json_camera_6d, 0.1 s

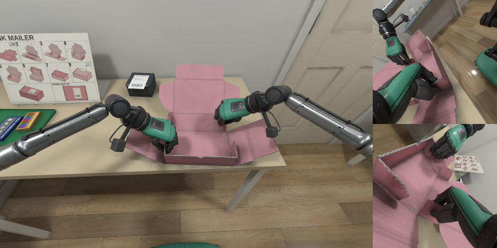R 148 -6 613, 1 33 95, -100 -3 2, 0, tips 14 42 124, 22 55 125, 4 54 125, -12 55 121, -28 51 110. L -69 86 541, 0 62 78, -100 1 -1, 0, tips 15 -39 124, 21 -51 125, 4 -51 125, -13 -50 123, -27 -49 109. Base. Head -2 41. Camera 1290, 0 -67 -74
{"right": {"position": [0.148, -0.006, 0.613], "rotation": [-0.030, 0.945, -0.326, -1.000, -0.027, 0.016], "gripper": 0.000, "thumb": [0.014, 0.042, 0.124], "index": [0.022, 0.055, 0.125], "middle": [0.004, 0.054, 0.125], "ring": [-0.012, 0.055, 0.121], "little": [-0.028, 0.051, 0.110]}, "left": {"position": [-0.069, 0.086, 0.541], "rotation": [0.012, 0.781, -0.624, -1.000, 0.009, -0.009], "gripper": 0.000, "thumb": [0.015, -0.039, 0.124], "index": [0.021, -0.051, 0.125], "middle": [0.004, -0.051, 0.125], "ring": [-0.013, -0.050, 0.123], "little": [-0.027, -0.049, 0.109]}, "base": [0.000, 0.000, 0.000], "head": [-0.032, 0.709]}

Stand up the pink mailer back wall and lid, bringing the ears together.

{"right": {"position": [0.145, 0.019, 0.615], "rotation": [-0.001, 0.983, -0.182, -1.000, -0.002, -0.007], "gripper": 0.000, "thumb": [0.017, 0.062, 0.116], "index": [0.020, 0.043, 0.120], "middle": [0.005, 0.047, 0.122], "ring": [-0.012, 0.053, 0.120], "little": [-0.028, 0.052, 0.110]}, "left": {"position": [-0.068, 0.081, 0.553], "rotation": [0.013, 0.758, -0.652, -1.000, 0.009, -0.009], "gripper": 0.000, "thumb": [0.017, -0.059, 0.116], "index": [0.020, -0.041, 0.121], "middle": [0.004, -0.047, 0.123], "ring": [-0.012, -0.045, 0.120], "little": [-0.027, -0.049, 0.109]}, "base": [0.000, 0.000, 0.000], "head": [-0.034, 0.709]}
